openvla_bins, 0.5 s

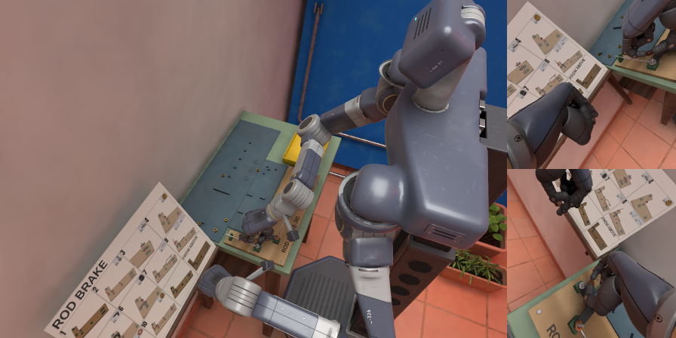R 6 225 1070, -2 65 76, -99 7 -8, 3, tips 18 33 106, 18 58 108, 6 45 63, -10 43 56, -22 42 51. L -85 333 950, 1 65 76, 66 57 -49, 0, tips 21 -44 80, 18 -47 124, 6 -44 74, -10 -40 66, -22 -39 60. Base. Camera 1005, 0 -65 -76

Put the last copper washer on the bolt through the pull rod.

131 132 127 127 129 127 0 128 128 128 128 128 128 128 128 128 128 128 128 128 128 128 128 128 128 128 128 128 0 128 128 128 128 128 128 128 128 128 128 128 128 128 128 128 128 128 128
